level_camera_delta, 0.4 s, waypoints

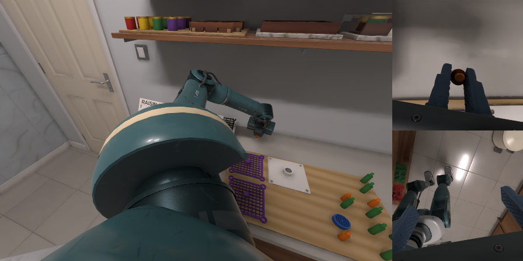R 317 112 -326, 0 100 0, 22 0 -98, 110. L 322 491 599, 25 87 43, 87 -1 -49, 18. Base. Head 77 38. Camera 589, 0 62 79, 100 0 0

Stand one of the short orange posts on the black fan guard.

R500500500 L424481627501483500483 B500500500 E500500
